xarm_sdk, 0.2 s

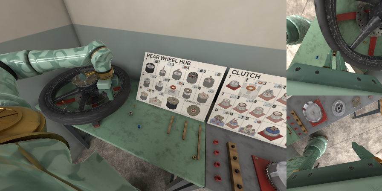R 313 -477 341, 1 1 -100, 1 -100 -1, 110. L 366 387 154, 0 0 -100, 80 60 -1, 12. Base. Head 35 45. Camera 151 47 531, 58 41 -71, 57 -82 0
right.set_servo_cartesian([313.3, -476.7, 341.1, -179.6, -0.5, 0.4])
right.set_gripper_position(850)
left.set_servo_cartesian([366.1, 387.3, 153.9, -179.6, 0.1, 126.7])
left.set_gripper_position(94)
base.move(0.0, 0.0, 0.0)
head.move(34.9, 45.0)

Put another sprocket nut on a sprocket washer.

right.set_servo_cartesian([313.3, -476.7, 341.1, -179.7, -0.5, 0.4])
left.set_servo_cartesian([366.8, 446.0, 174.9, -179.6, -0.1, 139.9])
left.set_gripper_position(56)
head.move(34.8, 45.0)
